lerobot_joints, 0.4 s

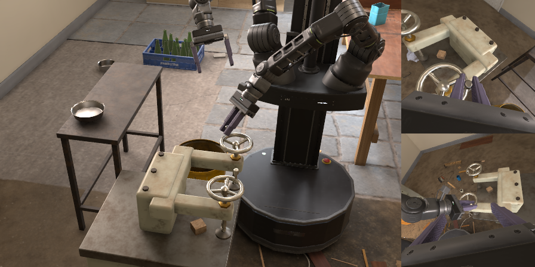R joints 19 -41 -29 137 12 58 107, 290 -352 976, 60 36 -72, 35 -92 -17, 110. L joints -34 57 23 109 67 -28 97, 398 -291 769, 41 -49 -77, -77 -64 1, 18. Torso joints 455. Camera 1835 -92 1746, -81 -17 -56, -20 98 0
{"right_j1.pos": 18.7, "right_j2.pos": -41.4, "right_j3.pos": -29.0, "right_j4.pos": 136.7, "right_j5.pos": 11.9, "right_j6.pos": 58.3, "right_j7.pos": 107.3, "right_grip.pos": 100, "left_j1.pos": -33.7, "left_j2.pos": 57.1, "left_j3.pos": 22.7, "left_j4.pos": 109.1, "left_j5.pos": 66.8, "left_j6.pos": -28.3, "left_j7.pos": 97.3, "left_grip.pos": 16, "t1.pos": 454.8}

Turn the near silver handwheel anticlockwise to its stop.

{"right_j1.pos": 18.7, "right_j2.pos": -41.5, "right_j3.pos": -28.9, "right_j4.pos": 136.8, "right_j5.pos": 11.9, "right_j6.pos": 58.3, "right_j7.pos": 107.4, "right_grip.pos": 100, "left_j1.pos": -32.8, "left_j2.pos": 59.3, "left_j3.pos": 19.6, "left_j4.pos": 100.9, "left_j5.pos": 73.7, "left_j6.pos": -23.6, "left_j7.pos": 86.8, "left_grip.pos": 14, "t1.pos": 454.8}
